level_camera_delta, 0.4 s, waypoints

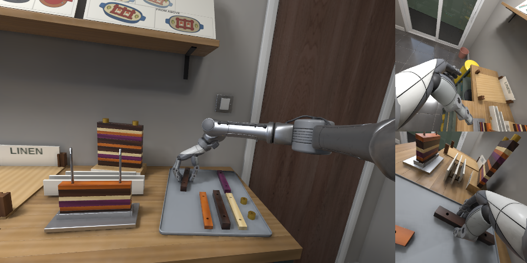R -17 361 721, -1 99 -13, -100 0 4, 32, tips 15 27 134, 25 75 136, 7 75 135, -11 75 131. L -369 15 164, -12 59 80, 86 -33 38, 104, tips 9 10 133, 25 -112 135, 7 -113 135, -11 -113 131. Base. Camera 386, 2 21 98, 100 -9 0

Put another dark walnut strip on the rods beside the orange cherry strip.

R500499500501501500489t501505500i500493499m500494500r500494500 L500500499500500500500 B500500500
